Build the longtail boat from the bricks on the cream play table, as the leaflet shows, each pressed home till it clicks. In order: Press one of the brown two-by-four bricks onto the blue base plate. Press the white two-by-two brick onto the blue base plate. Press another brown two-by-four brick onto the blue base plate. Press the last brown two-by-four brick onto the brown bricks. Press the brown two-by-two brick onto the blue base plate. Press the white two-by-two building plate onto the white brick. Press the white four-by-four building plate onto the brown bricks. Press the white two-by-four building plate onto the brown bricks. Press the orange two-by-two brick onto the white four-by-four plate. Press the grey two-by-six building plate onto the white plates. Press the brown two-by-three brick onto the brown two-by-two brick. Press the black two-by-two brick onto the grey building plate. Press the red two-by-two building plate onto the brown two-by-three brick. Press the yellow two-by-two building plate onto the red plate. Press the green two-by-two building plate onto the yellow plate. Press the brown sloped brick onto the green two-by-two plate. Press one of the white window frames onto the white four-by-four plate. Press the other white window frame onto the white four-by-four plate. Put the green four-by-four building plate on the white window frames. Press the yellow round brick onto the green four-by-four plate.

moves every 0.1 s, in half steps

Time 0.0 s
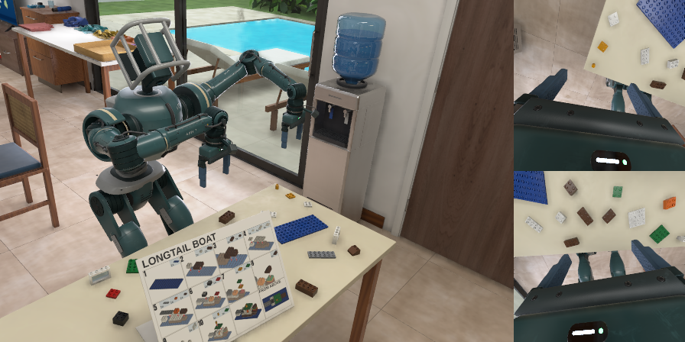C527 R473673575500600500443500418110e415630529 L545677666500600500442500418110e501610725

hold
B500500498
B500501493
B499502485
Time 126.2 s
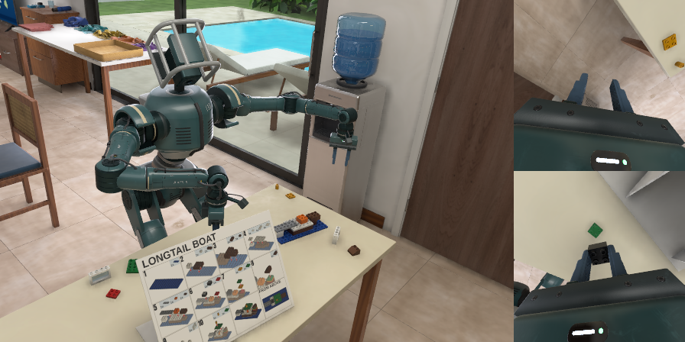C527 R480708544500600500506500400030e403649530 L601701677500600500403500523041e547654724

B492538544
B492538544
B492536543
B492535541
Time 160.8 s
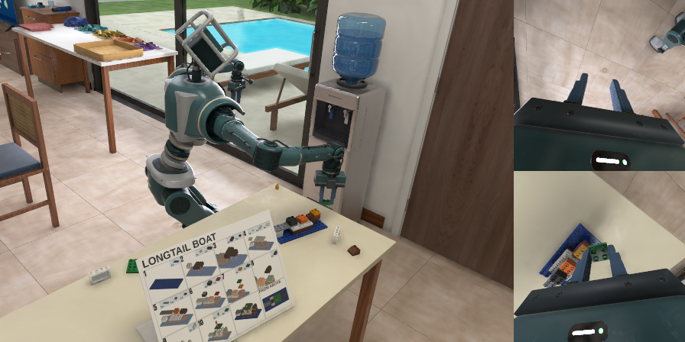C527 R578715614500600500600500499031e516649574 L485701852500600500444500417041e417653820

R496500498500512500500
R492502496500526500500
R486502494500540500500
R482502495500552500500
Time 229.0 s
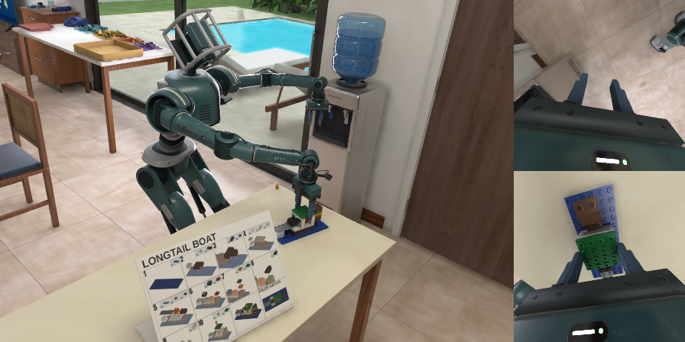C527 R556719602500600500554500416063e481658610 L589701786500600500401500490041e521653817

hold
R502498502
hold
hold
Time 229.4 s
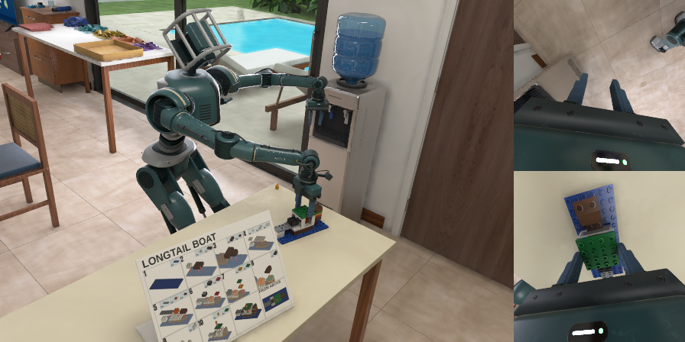C527 R556719602500600500553500416063e482657611 L589701786500600500400500490041e521653817

hold
hold
hold
R500500500
hold
hold
R500500500
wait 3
R500508500
R500514500
R500520500
R500526500
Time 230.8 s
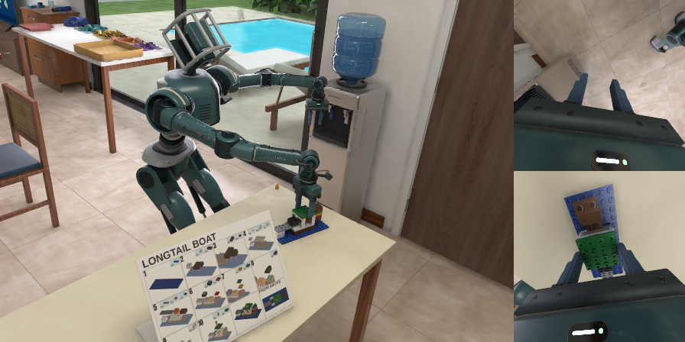C527 R556719602500600499553499415063e482658611 L589701786500600500400500490041e521653817

R500528500
hold
hold
hold
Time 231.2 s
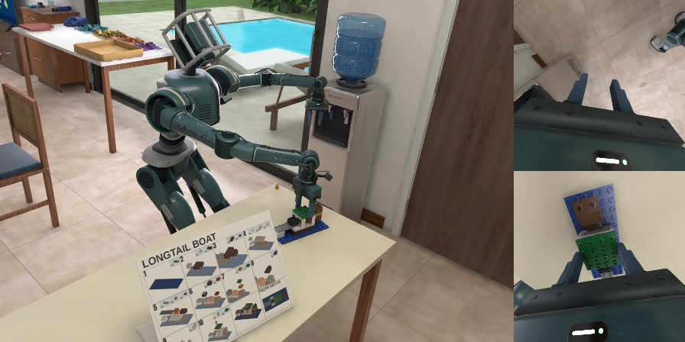C527 R556720602500600499553499415063e482658611 L589701786500600500400500490041e521653817

hold
R500526500
R500528500
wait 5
R500514500
R500502500500500500510e496492492
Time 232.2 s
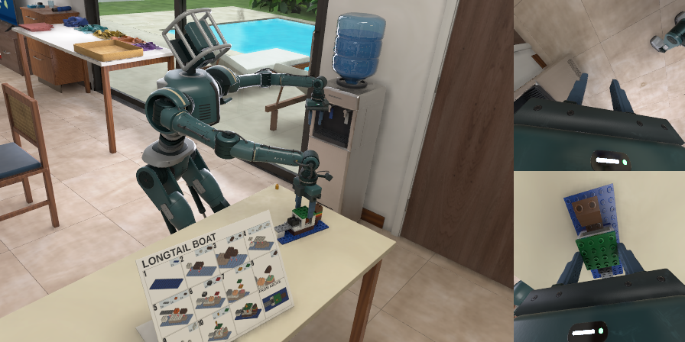C527 R556720602500600499553499415063e482658611 L589701786500600500400500490041e521653817

R500500500
hold
hold
R500498500
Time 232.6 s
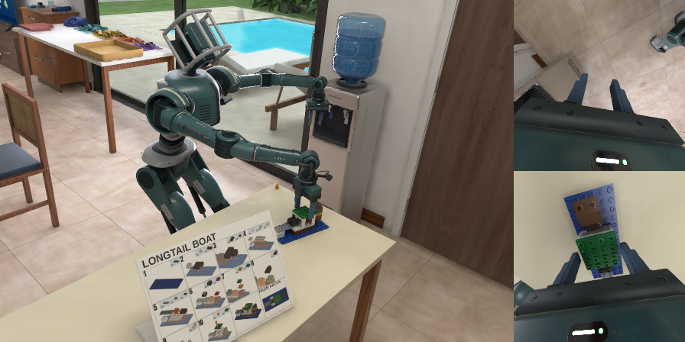C527 R556720602500600499553499415073e482657611 L589701786500600500401500490041e521653817

hold
hold
hold
R500480500
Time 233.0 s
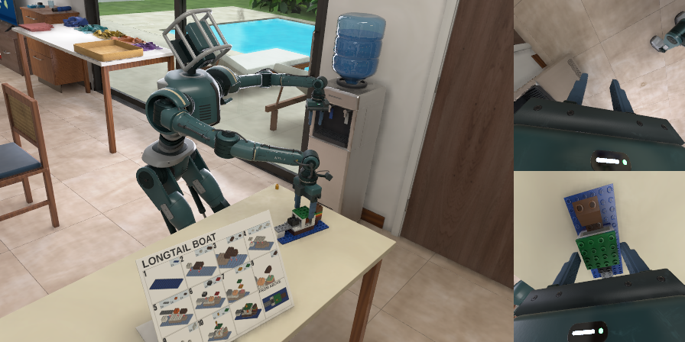C527 R556719602500600499553499416073e482657611 L589701786500600500400500490041e521653817

R498458504500500500465
R495454520
R489464540500502500500
R482482569500504502500
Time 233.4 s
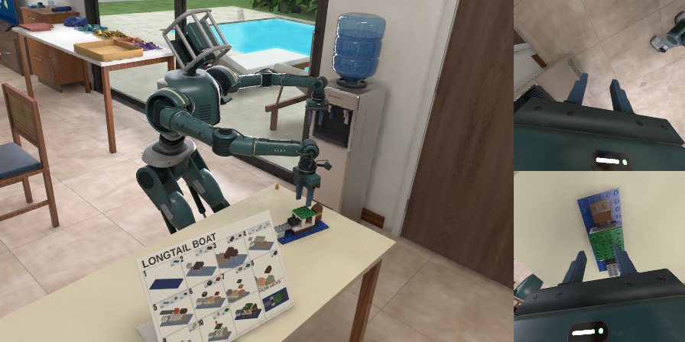C527 R554710608500600499553499415045e480653607 L589701786500600500400500490041e521653817

R475496591502506502500
R473504603
R473504603502504500500e500500498
R473504603500506500500
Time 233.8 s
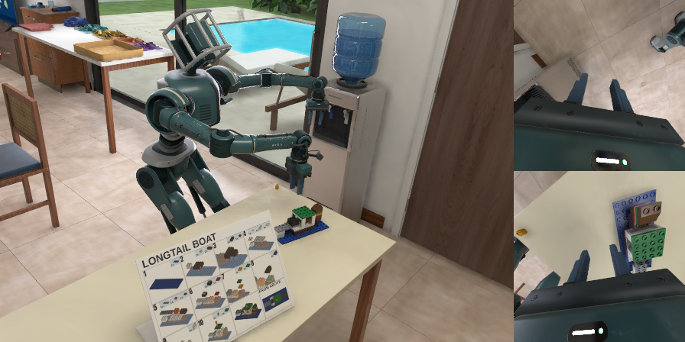C527 R549710629500600499550499413038e478654605 L589701786500600500400500490041e521653817

R473502601
R471504603502504502500
R473504603502506502500
R473504603
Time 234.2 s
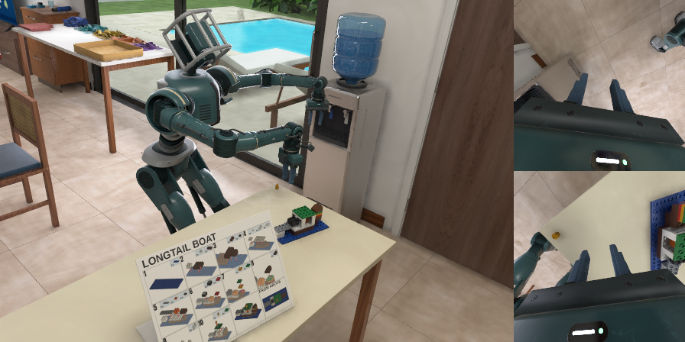C527 R543711651500600500546500411038e480655609 L589701786500600500400500490041e521653817

R473504601500504500500
R473510599500504500500e525506537
R477520591502504500500e523508537
R482546567
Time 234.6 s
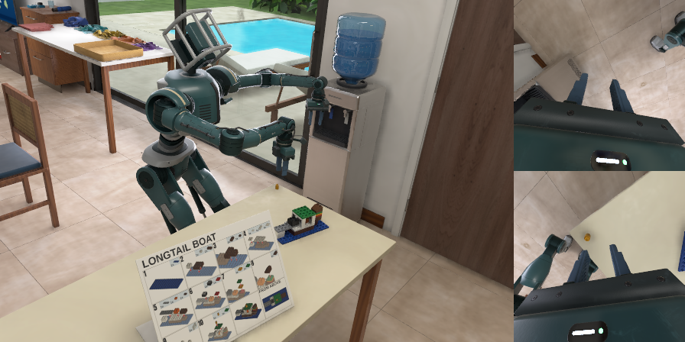C527 R538713670500600500544500410038e486657616 L589701786500600500400500490041e521653817

R487568540500502500500
R495570518
R500556506
R500532500
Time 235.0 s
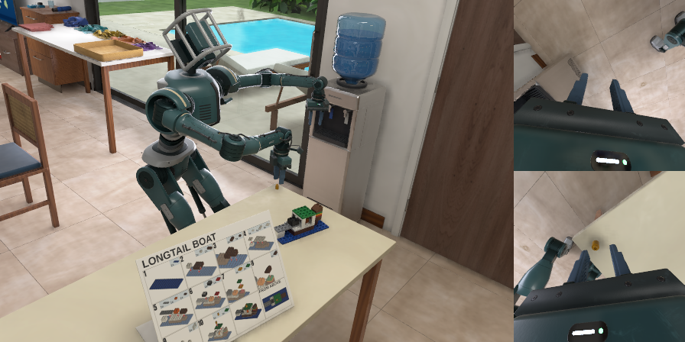C527 R537728675500600500543500410038e486664620 L589701786500600500400500490041e521653817

R500510498
hold
hold
hold
R498514506500498500500
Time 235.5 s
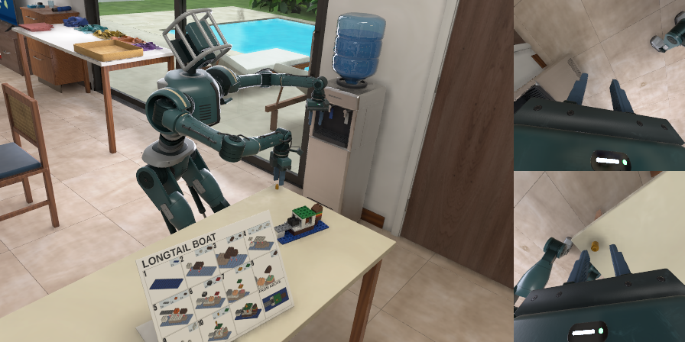C527 R537728675500600500543500410038e486665620 L589701786500600500400500490041e521653817

R494528512500496500500
R494536510
R498534504
R500522502
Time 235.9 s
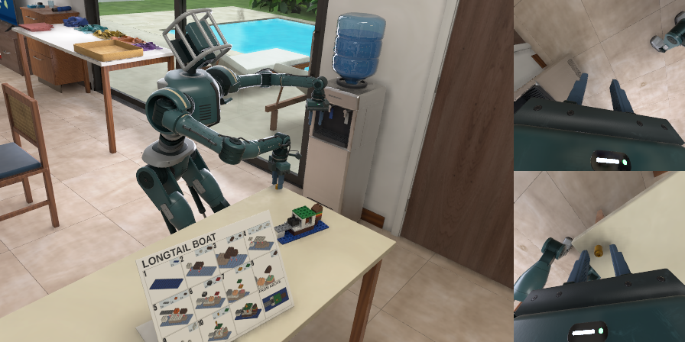C527 R536735677500600500545500411038e486668622 L589701786500600500400500490041e521653817

hold
hold
R500500500500500500462
hold
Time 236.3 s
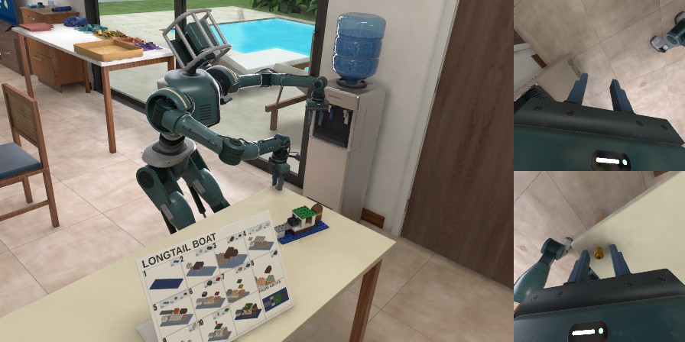C527 R536736677500600500545500411037e486669622 L589701786500600500400500490041e521653817

hold
hold
hold
hold
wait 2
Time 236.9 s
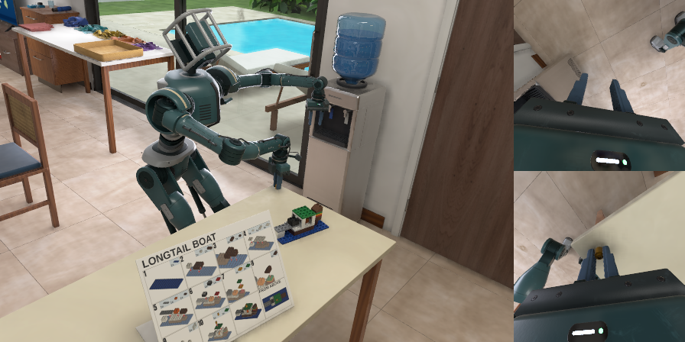C527 R536736677500600500545500411014e486669622 L589701786500600500400500490041e521653817

R500478500
R500452500e506468492
R500424500
R500410498
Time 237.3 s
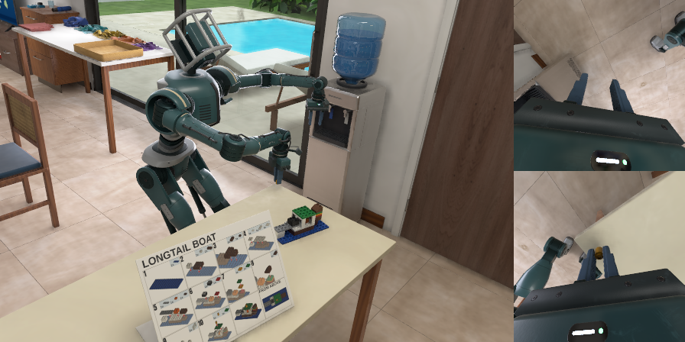C527 R536729677501600500545500411014e487663621 L589701786500600500400500490041e521653817

R502414490500502502500
R505432478500504502500
R514460452500508502500
R520480423500512500500
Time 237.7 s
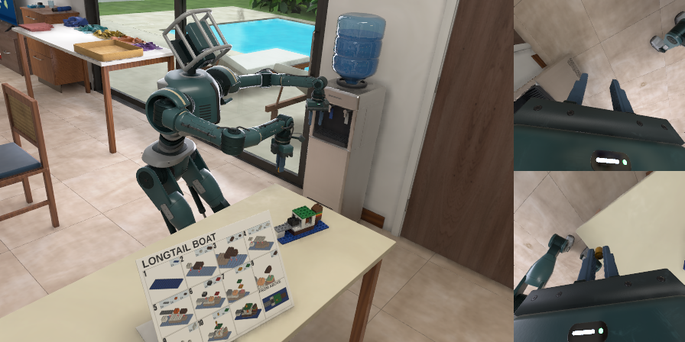C527 R537712672500600500542500409014e486657617 L589701786500600500400500490041e521653817

R523494407500514500500
R525496401500514500500
R527496399500516500500e477490467
R527496395500516500500e479488471
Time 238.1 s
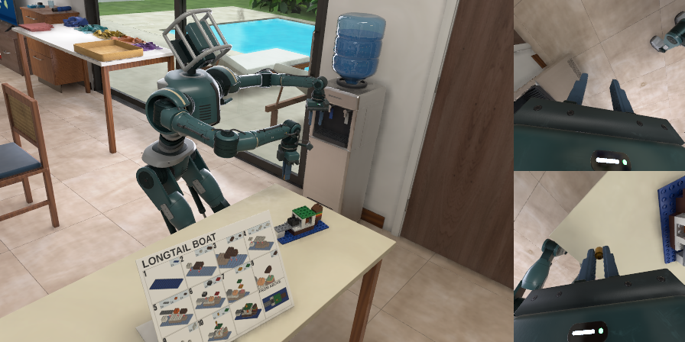C527 R542711651499600500532500405014e481655609 L589701786500600500400500490041e521653817

R527496397500516500500e481490477
R525496399500516498500
R525496399498516498500
R525496397498516500500
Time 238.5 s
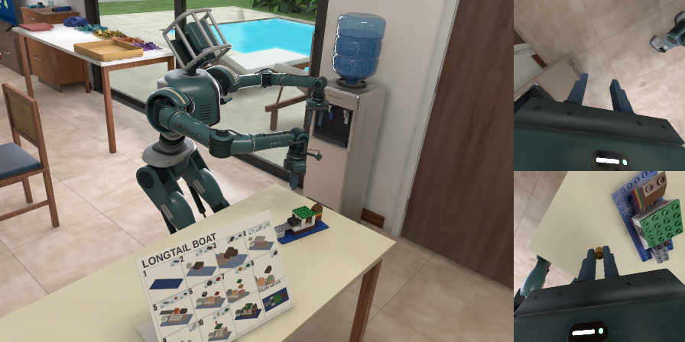C527 R548710629500600500520500402014e477654605 L589701786500600500400500490041e521653817

R525494399500516500500
R525494399500516500500
R523496407498514498500
R523500419498514498500
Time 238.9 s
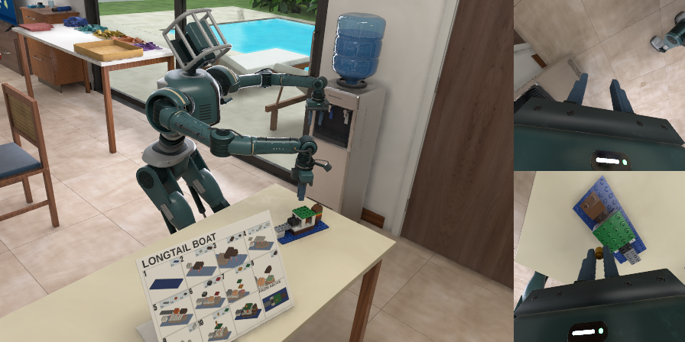C527 R553709608500600501509501400014e478653606 L589701786500600500400500490041e521653817

R516510441498510500500
R509518470498504500500
R504516488
hold
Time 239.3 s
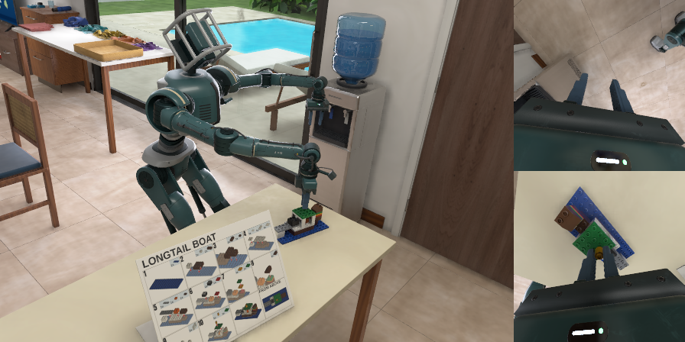C527 R555711599500600500504500400014e481654609 L589701786500600500400500490041e521653817

hold
hold
hold
R500510500
R500518500
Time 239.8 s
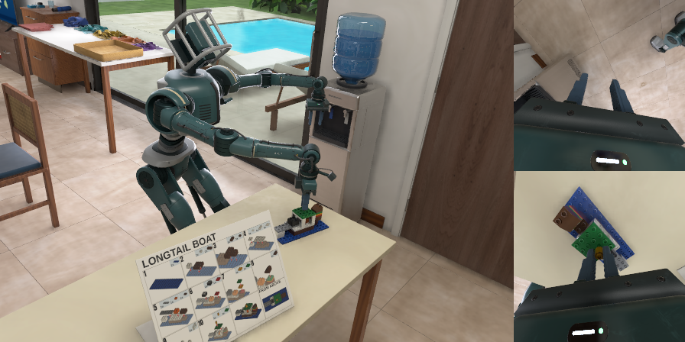C527 R555713599500600500504500400014e481654609 L589701786500600500400500490041e521653817

R502522500
R500518500
R500512500
R500504500
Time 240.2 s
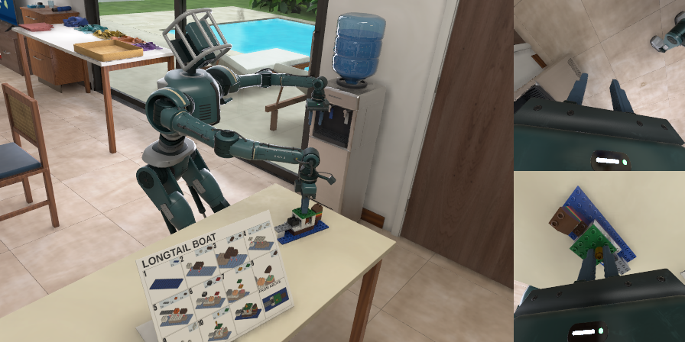C527 R555716599500600500504500400014e481656610 L589701786500600500400500490041e521653817

hold
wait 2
R500508500
R500516500
hold
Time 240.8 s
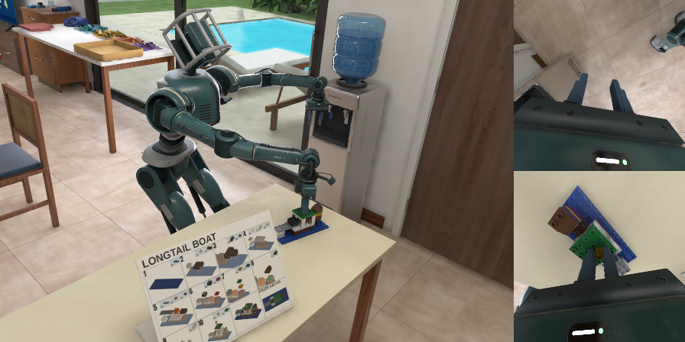C527 R555716599500600500504500400014e482656610 L589701786500600500400500490041e521653817

R500510500
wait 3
R500504500
R500500500500500502511
hold
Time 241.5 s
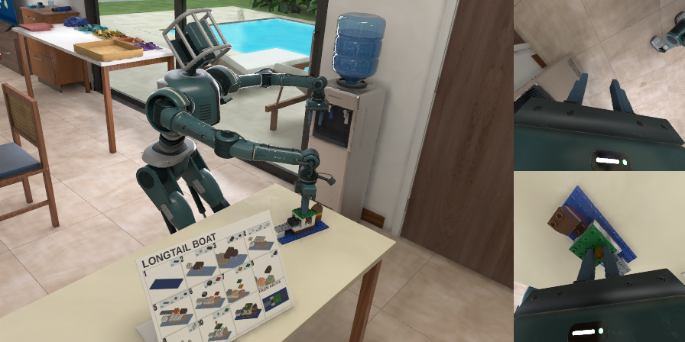C527 R555717599499600500504500400020e482656611 L589701786500600500400500490041e521653817

R500498500
hold
hold
hold
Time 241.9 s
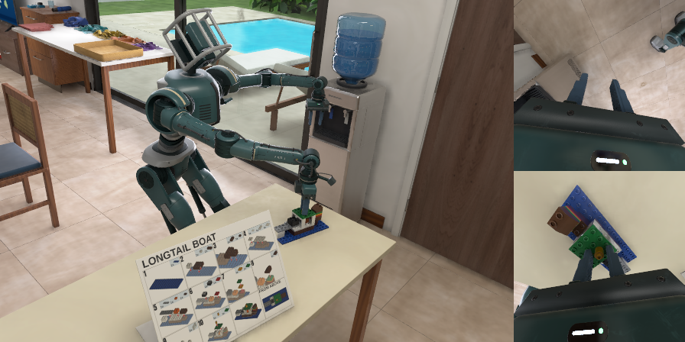C527 R555717599499600500504500400025e482656611 L589701786500600500400500490041e521653817

R500476500
R498448502500500500540
R486422506500500500540e479456471
R472408511500500500540
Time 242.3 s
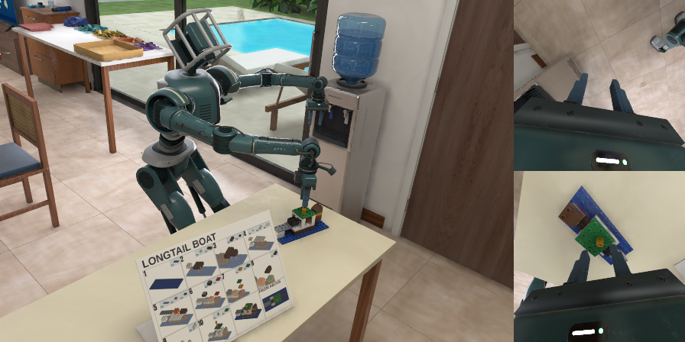C527 R554704600500600500504500400042e480651608 L589701786500600500400500490041e521653817

R460404515500500500532
R457406519502500500500
R461424517
R470444513
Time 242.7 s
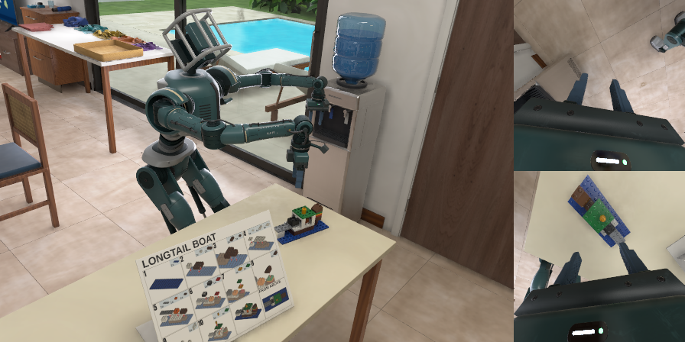C527 R545686603500600500504500400070e472643599 L589701786500600500400500490041e521653817

R484472507
hold
hold
hold
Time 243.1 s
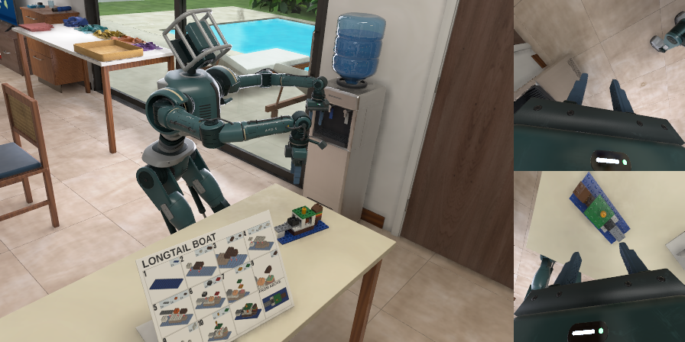C527 R544684604500600500504500400070e470642598 L589701786500600500400500490041e521653817

hold
hold
hold
hold
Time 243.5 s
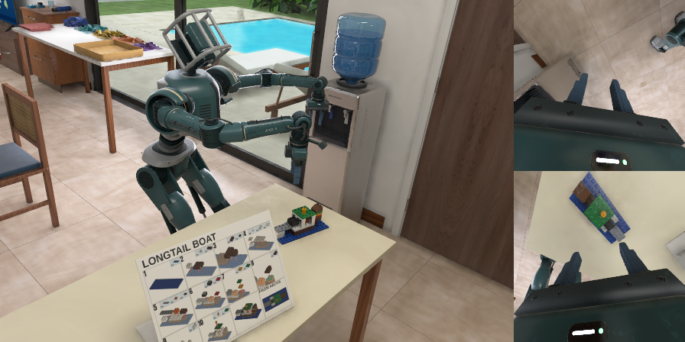C527 R544684604500600500504500400070e470642598 L589701786500600500400500490041e521653817

hold
hold
hold
hold
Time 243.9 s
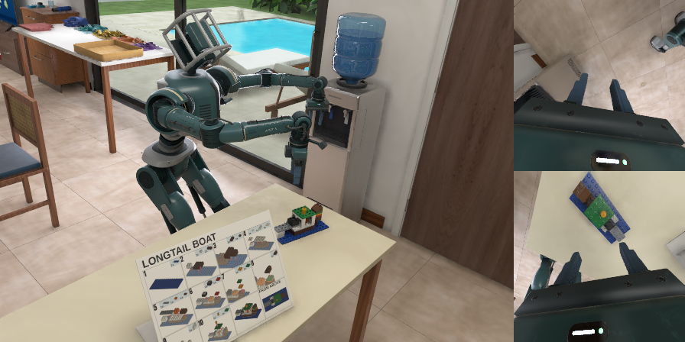C527 R544684604500600500504500400070e470642598 L589701786500600500400500490041e521653817

done
